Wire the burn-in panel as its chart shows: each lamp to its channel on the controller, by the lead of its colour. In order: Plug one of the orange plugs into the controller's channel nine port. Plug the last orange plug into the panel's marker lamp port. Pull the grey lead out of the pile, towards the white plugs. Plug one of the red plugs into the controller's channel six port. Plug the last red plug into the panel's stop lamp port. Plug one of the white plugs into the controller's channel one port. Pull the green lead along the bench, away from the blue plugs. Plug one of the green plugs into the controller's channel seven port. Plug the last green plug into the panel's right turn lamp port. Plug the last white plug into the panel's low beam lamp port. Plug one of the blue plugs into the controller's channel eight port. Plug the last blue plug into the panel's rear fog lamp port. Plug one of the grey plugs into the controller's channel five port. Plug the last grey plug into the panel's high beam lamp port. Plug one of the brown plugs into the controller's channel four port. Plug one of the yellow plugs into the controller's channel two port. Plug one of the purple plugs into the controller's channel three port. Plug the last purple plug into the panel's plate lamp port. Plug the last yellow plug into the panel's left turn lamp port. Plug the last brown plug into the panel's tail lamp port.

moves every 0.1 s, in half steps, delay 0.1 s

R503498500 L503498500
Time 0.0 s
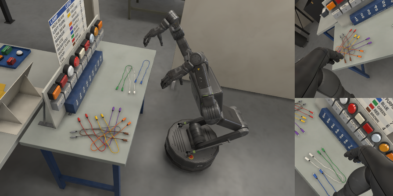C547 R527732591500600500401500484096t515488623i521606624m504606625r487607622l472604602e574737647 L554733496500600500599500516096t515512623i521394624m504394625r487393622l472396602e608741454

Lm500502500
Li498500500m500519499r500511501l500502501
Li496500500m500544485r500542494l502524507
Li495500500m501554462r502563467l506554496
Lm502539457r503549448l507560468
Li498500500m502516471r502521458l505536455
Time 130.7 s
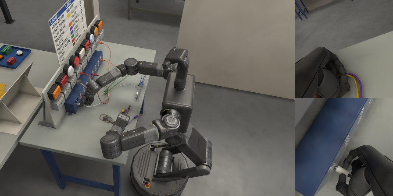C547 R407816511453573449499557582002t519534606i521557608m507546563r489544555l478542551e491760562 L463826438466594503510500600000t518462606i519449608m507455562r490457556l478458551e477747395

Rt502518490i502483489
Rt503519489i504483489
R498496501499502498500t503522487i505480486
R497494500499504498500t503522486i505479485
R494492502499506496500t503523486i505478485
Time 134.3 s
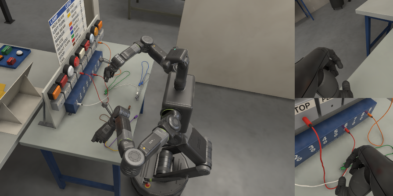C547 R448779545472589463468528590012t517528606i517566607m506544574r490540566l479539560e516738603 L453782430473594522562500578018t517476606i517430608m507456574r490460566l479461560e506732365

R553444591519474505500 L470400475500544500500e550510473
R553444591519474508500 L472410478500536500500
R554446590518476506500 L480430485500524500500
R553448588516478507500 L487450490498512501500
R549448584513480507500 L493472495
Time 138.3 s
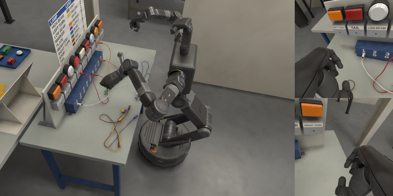C547 R488755674474594478436500577012t517528606i517566607m506544574r490540566l479539560e575739709 L460755512483594530587500550018t517476606i517430608m507456574r490460566l479461560e531733445

B500458499
B501465499
B501473500
B500481500
B500490500
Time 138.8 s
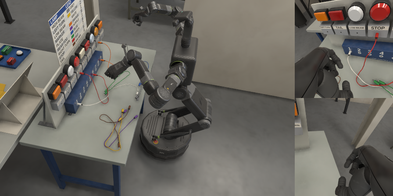C547 R492755695474594478436500577012t517528606i517566607m506544574r490540566l479539560e579739730 L463755533483594530587500550018t517476606i517430608m507456574r490460566l479461560e535733466

hold
hold
hold
hold
hold
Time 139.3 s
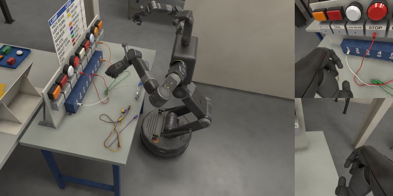C547 R492755696474594479436500577012t517528606i517566607m506544574r490540566l479539560e579739732 L463755534483594530587500550018t517476606i517430608m507456574r490460566l479461560e535733469

hold
hold
hold
R500508484500504500500
R499522467500508500500
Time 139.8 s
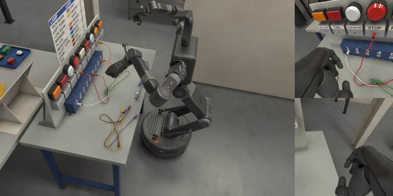C547 R492755697474594479436500577012t517528606i517566607m506544574r490540566l479539560e580739732 L463755535483594530587500550018t517476606i517430608m507456574r490460566l479461560e535733469

R502538445502516499500
R501550428502526496500
R500558413502534496500
R499562406502538496500e384466452
R501566402502540496500e377452432
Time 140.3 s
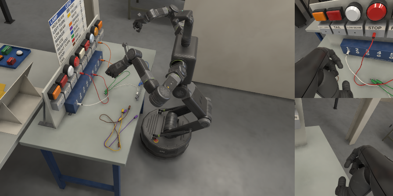C547 R493765682472595484451500587012t517528606i517566607m506544574r490540566l479539560e565737729 L464755535483594530587500550018t517476606i517430608m507456574r490460566l479461560e535733469

R502564403502544496500e377438414
R502564403501546494500e380434391
R502564406501546494500e390444378
R502566406501546494500e395478372
R502566403501546494500
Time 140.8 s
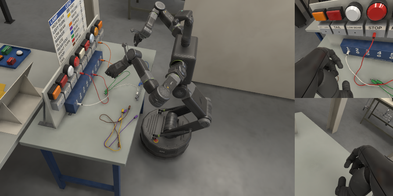C547 R492782658472596497487500599012t517528606i517566607m506544574r490540566l479539560e534723705 L463755534483594530587500550018t517476606i517430608m507456574r490460566l479461560e535733469

R502566403498544494500
R502566406496544495500
R503568411496542495500
R503568411497538497500
R502568416497534497500
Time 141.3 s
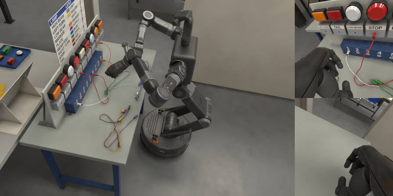C547 R492800633478597506526500596012t517528606i517566607m506544574r490540566l479539560e513732676 L463755534483594530587500550018t517476606i517430608m507456574r490460566l479461560e535733469

R502562426497530497500
R502550445499520498500e488554443
R502534465497510500500e494552467
R502518483e497534487
hold
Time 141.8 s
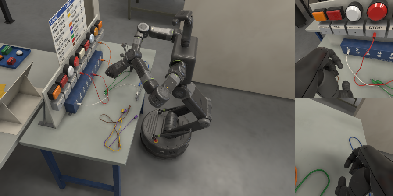C547 R492815616482598510547499588012t517528606i517566607m506544574r490540566l479539560e508747658 L463755534483594530587500550018t517476606i517430608m507456574r490460566l479461560e535733469

hold
hold
hold
hold
hold
R503498503
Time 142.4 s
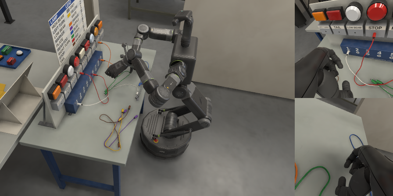C547 R492816615482598510547500588012t517528606i517566607m506544574r490540566l479539560e508749658 L463755534483594530587500550018t517476606i517430608m507456574r490460566l479461560e535733469

R504498505
hold
hold
hold
R486506511500498500500e501514507
R469516522500494500500e500520510
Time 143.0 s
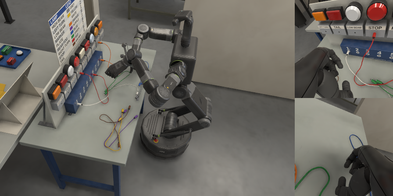C547 R492816616482598510547500588012t517528606i517566607m506544574r490540566l479539560e508749658 L463755534483594530587500550018t517476606i517430608m507456574r490460566l479461560e535733469

R455530531500492500500e502512512
R455538531501490502500e500504500
R469538522
R488532510500496500500
R500518503
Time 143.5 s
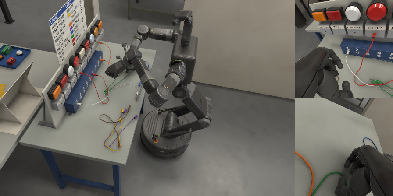C547 R483823622481598509542500591012t517528606i517566607m506544574r490540566l479539560e508752660 L463755534483594530587500550018t517476606i517430608m507456574r490460566l479461560e535733469

hold
hold
Rt500502500i500498500
R501498502t500505500i501495500
hold
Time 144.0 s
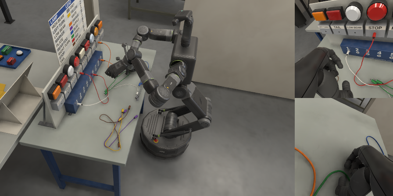C547 R483826622481598509541500591010t518529606i517565608m506544574r490540566l479539560e508753660 L463755534483594530587500550018t517476606i517430608m507456574r490460566l479461560e535733469

Ri501495500
Ri500495500
Rt500501500i500495500
Rt500502500i500495500
Rt500503500i501495500
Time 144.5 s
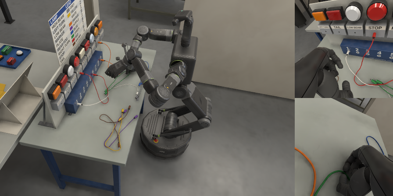C547 R483826622481598509541500591002t518534606i518557608m506544574r490540566l479539560e508753660 L463755534483594530587500550018t517476606i517430608m507456574r490460566l479461560e535733469

Rt500503500i501495500
Rt500503500i501495499
Rt500503500i500495499
Rt500503500i500496499
Rt500504500
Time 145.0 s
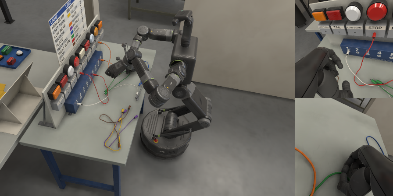C547 R483826622481598509541500591000t517537607i519551608m506544574r490540566l479539560e508753660 L463755534483594530587500550018t517476606i517430608m507456574r490460566l479461560e535733469

Rt500500499i500499499
Rt501509495i502492494m500500499r500500498l500500499
Rt503517489i504484488m500500497r500500497l500500497
Rt504524483i506479482r500500497
Ri506479481m500500497r500500497l501500497
Rt504525482i506478481m500500497r500500497
Rm500500497r500500497l501501498
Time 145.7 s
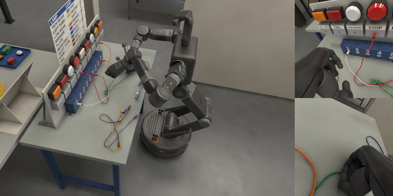C547 R483826622481598509541500591000t518538607i519550608m507544571r490540562l479539556e508753660 L463755534483594530587500550018t517476606i517430608m507456574r490460566l479461560e535733469

Rm500500497r500500497l500501498
Rt504525481i506478480m500500497r500500497l500500498
Ri506478479m500500497l500500498
Rm500500497r500501498l500501498
R505494503m500500497e500490500
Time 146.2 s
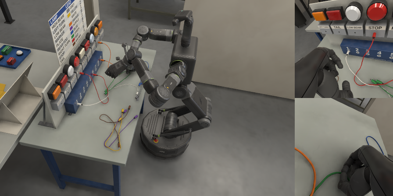C547 R483826622481598509541500591000t517538607i519550608m507544566r491540558l479540553e508753660 L463755534483594530587500550018t517476606i517430608m507456574r490460566l479461560e535733469

R510484510m500501498r499501499l500501499e500472503
R523476520t504524482i506479481m500501498r499501499l500501499e501452507
R542476533t503520486i504482485r500501498e505442522
R553482544t502516490i503485489m500501498r500501498l500501498e508456539
R558486553t502515491i503487490e512470550
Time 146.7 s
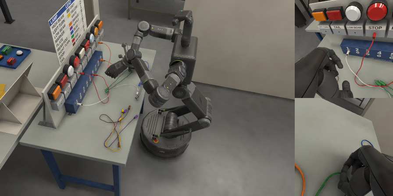C547 R489822627481598509541500591000t517538607i519550608m507545562r490542556l478542551e509745663 L463755534483594530587500550018t517476606i517430608m507456574r490460566l479461560e535733469

R553490557t502517489i503485488m499500500r499502499e514482556
R550494560t503520487i504483485m500500501l500500501
R547498562t503522485i505481483r500501500
R546498563t503518488i504484487
R545496566t503517489
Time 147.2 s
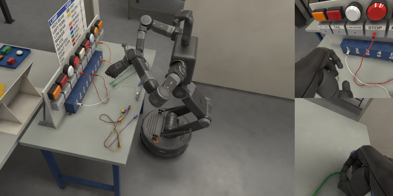C547 R502820641481598509541500591000t517538607i519550609m507546562r490543555l478542551e513740677 L463755534483594530587500550018t517476606i517430608m507456574r490460566l479461560e535733469

R544498565t503519487i504483486
R545498566
R543498566t502515491i503487490l500500499
R543498566
R543500566t502514492l501500500
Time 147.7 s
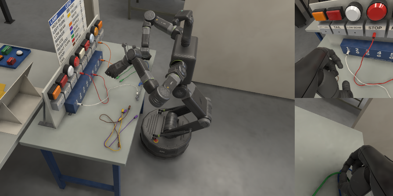C547 R513820657481598508541500591000t517538607i519550609m507546562r490543555l478542550e520737693 L463755534483594530587500550018t517476606i517430608m507456574r490460566l479461560e535733469

R544500565
R544500565
R543502566
R543504566
R541508567
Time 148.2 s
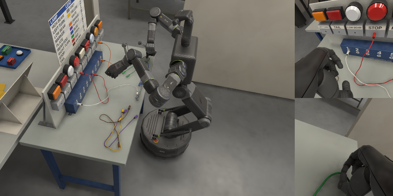C547 R524821674481598508541500591000t517538607i519550609m507546562r490543555l478542550e533737709 L463755534483594530587500550018t517476606i517430608m507456574r490460566l479461560e535733469

R536512564
R529514556
R524512542
R517508527
hold
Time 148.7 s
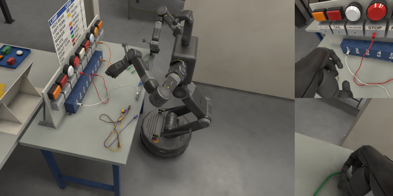C547 R532824688481598508541500591000t517538607i519550609m507546562r490543555l478542550e548739721 L463755534483594530587500550018t517476606i517430608m507456574r490460566l479461560e535733469

R503500503
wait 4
R500500500
R497500500
hold
hold
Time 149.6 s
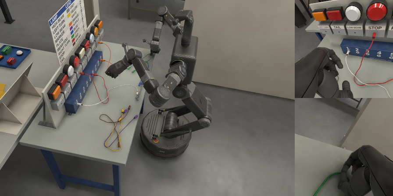C547 R532824688481598509541500591000t517538607i519550609m507546562r490543555l478542550e550739722 L463755534483594530587500550018t517476606i517430608m507456574r490460566l479461560e535733469

hold
Rt501512493i502490492m500499501r500499501l500499501
Rt501503496i501500496m499501503r500497503
Rt500494499i499511499m499499506r500497506l501497505
Rt500490501i498515500m500497509r500498509l501498508
Rt499489503i497514501m500498508
Rt500494500i499506500m500500506r500501503
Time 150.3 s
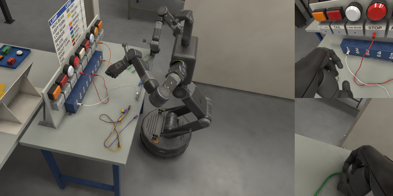C547 R532824688481598509541500591004t518533606i519560608m506544569r490540562l479539556e550739722 L463755534483594530587500550018t517476606i517430608m507456574r490460566l479461560e535733469

Rt500499499r500500502l500500502
Rr500500501l500500501
hold
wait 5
R496490501
R487472500
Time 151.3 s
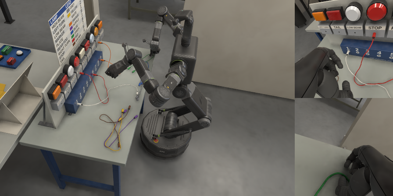C547 R532824688481598509541500591012t517528607i518566608m506544575r490540566l479539560e550739722 L463755534483594530587500550018t517476606i517430608m507456574r490460566l479461560e535733469

R467454491501492502500
R443440474501474504500
R427442454502456509500
R420456439503446510500
R419470431502440512500
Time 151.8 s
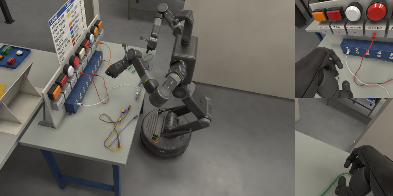C547 R519812682476597505521500598012t517528607i518566608m506544575r490540566l479539560e547732719 L463755534483594530587500550018t517476606i517430608m507456574r490460566l479461560e535733469

R426480434500438510500e466474463
R433484436499438511500
R441488439496438511500
R448490442493438511500e508508509
R453494445493438511500e515522519
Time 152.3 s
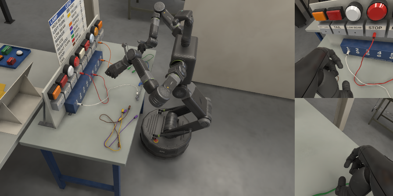C547 R501808664469594489467500594012t517528607i518566608m506544575r490540566l479539560e539726711 L463755534483594530587500550018t517476606i517430608m507456574r490460566l479461560e535733469

R463500445493438511500e518528526
R475506443493438511500e521540529
R482516443492438509500e522546531
R485532443491442508500e518556526 Le502500499
R482536453492454506500e507554515
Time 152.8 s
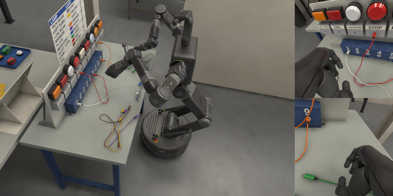C547 R493809648474591468423500564012t517528607i518566608m506544575r490540566l479539560e543734717 L463755534483594530587500550018t517476606i517430608m507456574r490460566l479461560e535733469

R482536465493472503500
R484526480494486502500
hold
hold
R503500503
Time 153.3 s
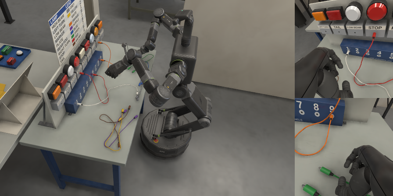C547 R489816641478589460412500548012t517528607i518566608m506544575r490540566l479539560e542742717 L463756534483594530587500550018t517476606i517430608m507456574r490460566l479461560e536733469

hold
hold
hold
R492506486500504500500
R481516469502510499500
R474528454502514499500
